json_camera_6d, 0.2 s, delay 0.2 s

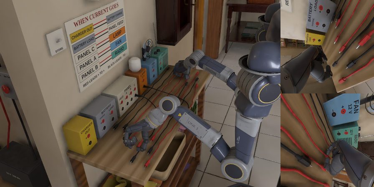R 256 -104 1574, 33 44 83, -87 -20 45, 0, tips 16 36 105, 20 58 109, 7 45 63, -10 43 56, -22 42 51. L -26 222 1007, -19 98 4, 88 19 -44, 8, tips 18 -30 106, 18 -63 108, 6 -44 74, -10 -40 66, -21 -39 59. Base. Camera 757, -7 -85 -52
{"right": {"position": [0.256, -0.104, 1.574], "rotation": [-0.361, 0.874, -0.324, -0.873, -0.195, 0.446], "gripper": 0.000, "thumb": [0.016, 0.036, 0.105], "index": [0.020, 0.058, 0.109], "middle": [0.007, 0.045, 0.063], "ring": [-0.010, 0.043, 0.056], "little": [-0.022, 0.042, 0.051]}, "left": {"position": [-0.026, 0.222, 1.007], "rotation": [0.436, 0.049, 0.899, 0.879, 0.189, -0.437], "gripper": 0.008, "thumb": [0.018, -0.030, 0.106], "index": [0.018, -0.063, 0.108], "middle": [0.006, -0.044, 0.074], "ring": [-0.010, -0.040, 0.066], "little": [-0.021, -0.039, 0.059]}, "base": [0.000, 0.000, 0.000]}

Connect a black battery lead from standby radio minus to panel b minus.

{"right": {"position": [0.257, -0.102, 1.575], "rotation": [-0.362, 0.874, -0.325, -0.874, -0.196, 0.445], "gripper": 0.007, "thumb": [0.016, 0.031, 0.107], "index": [0.020, 0.063, 0.109], "middle": [0.007, 0.045, 0.063], "ring": [-0.010, 0.043, 0.056], "little": [-0.021, 0.041, 0.052]}, "left": {"position": [-0.026, 0.222, 1.007], "rotation": [0.436, 0.050, 0.899, 0.879, 0.189, -0.437], "gripper": 0.008, "thumb": [0.019, -0.031, 0.106], "index": [0.018, -0.063, 0.107], "middle": [0.006, -0.044, 0.074], "ring": [-0.010, -0.040, 0.066], "little": [-0.021, -0.039, 0.059]}, "base": [0.000, 0.000, 0.000]}
